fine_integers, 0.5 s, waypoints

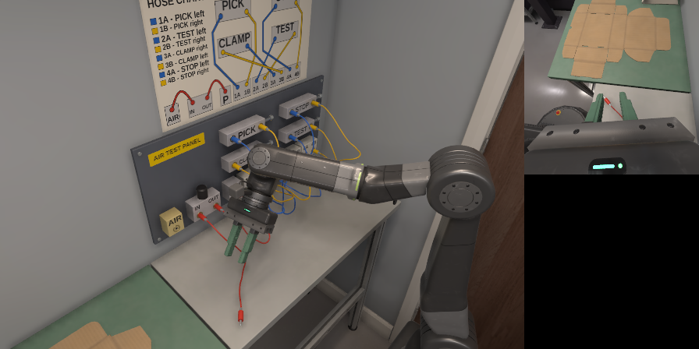R 474 288 192, -12 61 -79, 98 20 0, 28. Base. Camera 33 640 804, 58 -58 -57, -70 -71 0
47427,28760,19243,-16238,-19910,-5673,2836,0,0,0

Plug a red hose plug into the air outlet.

45224,30188,4785,-9141,-23282,-3095,2836,12,1,-1
